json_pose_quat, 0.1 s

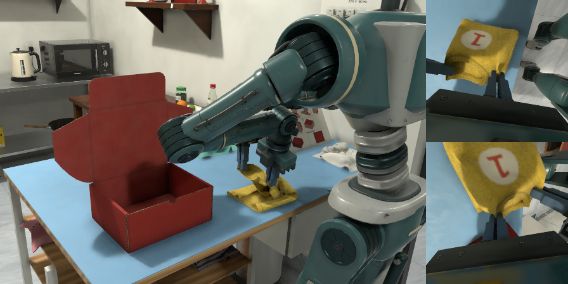R 369 86 97, -37 35 -86, -92 -1 39, 4. L 256 77 91, 24 -17 -96, -97 3 -25, 5. Base. Camera -428 869 570, 72 -60 -33, -63 -78 3
{"right": {"position": [0.369, 0.086, 0.097], "rotation": [0.017, 0.660, -0.703, -0.263], "gripper": 0.004}, "left": {"position": [0.256, 0.077, 0.091], "rotation": [0.029, -0.681, 0.717, -0.146], "gripper": 0.005}, "base": [0.000, 0.000, 0.000]}

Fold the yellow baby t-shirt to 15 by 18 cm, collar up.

{"right": {"position": [0.374, 0.083, 0.111], "gripper": 0.000}, "left": {"position": [0.256, 0.077, 0.103], "gripper": 0.000}}
